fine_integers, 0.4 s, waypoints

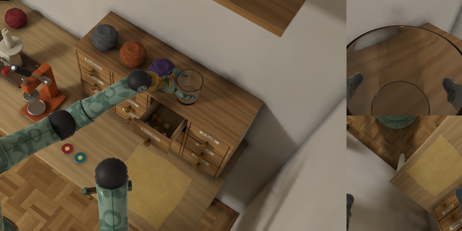R 353 59 421, 0 0 -100, 0 100 0, 83, tips 0 -50 96, 0 49 97. L 616 391 353, 90 6 -43, 7 -100 0, 69, tips 0 39 97, 0 -40 97. Camera 355 -226 1361, 17 45 -87, 98 -19 9
35335,5885,42119,4,-31402,36,8320,0,-4951,9644,0,4899,9687,61638,39103,35300,-26251,-915,-16640,6858,0,3907,9670,0,-4040,9707

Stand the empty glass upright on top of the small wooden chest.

35352,5898,42095,-2,-31405,38,8320,0,-4950,9645,0,4898,9687,61688,39041,34889,-26258,-928,-16635,5106,0,3800,9668,0,-4044,9805
